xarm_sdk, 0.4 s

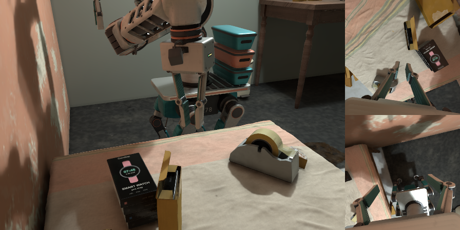R 494 24 426, 0 0 -100, 0 -100 0, 144. L 361 828 320, -7 3 -100, 69 -72 -7, 22. Camera 578 1380 608, -27 -87 -42, -95 30 -2
right.set_servo_cartesian([493.9, 24.2, 426.0, -179.9, 0.0, 0.0])
right.set_gripper_position(849)
left.set_servo_cartesian([361.4, 828.4, 320.0, -175.8, 1.6, 44.1])
left.set_gripper_position(127)

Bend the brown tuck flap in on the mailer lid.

right.set_servo_cartesian([494.3, 24.2, 425.4, -180.0, 0.0, -0.1])
right.set_gripper_position(850)
left.set_servo_cartesian([439.3, 876.7, 291.2, -174.1, 0.5, 62.4])
